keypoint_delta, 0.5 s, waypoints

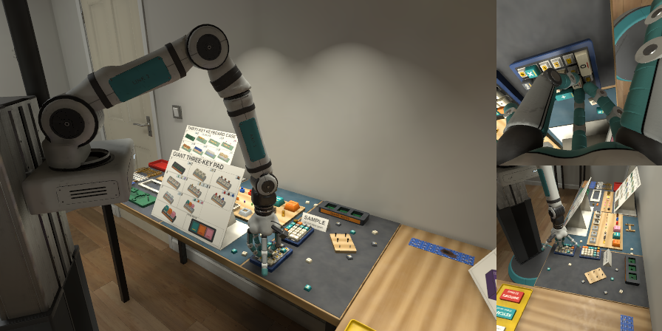R 39 605 833, 0 100 0, -94 0 33, 13, tips 0 -13 146, 110 -35 132, 9 12 146, -9 13 147, -111 -36 131. Base. Camera 644, -1 34 94, 100 2 0

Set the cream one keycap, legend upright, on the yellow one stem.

R500500500506500498494500502t500495500i500500499m502504500r498504500l500500500 B500500500
